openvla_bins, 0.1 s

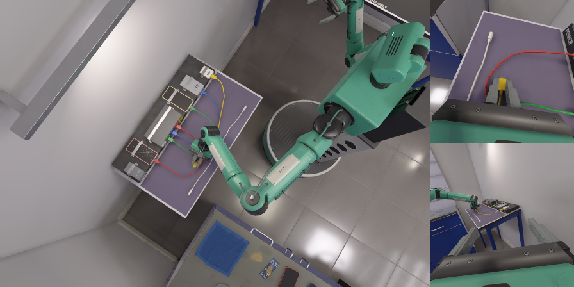R 480 -628 1301, -90 43 1, -43 -89 17, 110. L -98 101 1375, -36 71 61, -85 -51 9, 16. Base. Camera 2238, -1 -16 -99

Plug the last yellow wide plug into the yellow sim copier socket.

128 128 128 128 128 128 255 129 123 121 128 129 132 0 128 128 128
